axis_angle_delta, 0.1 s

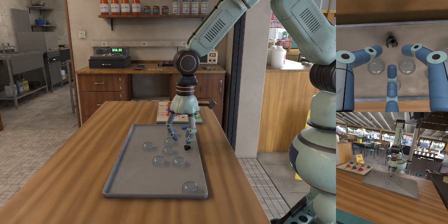R 428 219 49, 0 1 -100, 20 98 1, 37, tips 0 -26 146, 23 13 146, -23 13 146. Base. Camera 177 991 389, 36 -89 -30, -93 -37 -1

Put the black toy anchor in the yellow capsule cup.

position: -0.2 0.1 0.5; rotation: -0.02 -0.01 1.00 20.5; gripper: 3.6; thumb: 0.0 0.0 0.0; index: 0.0 0.0 0.0; middle: 0.0 0.0 0.0
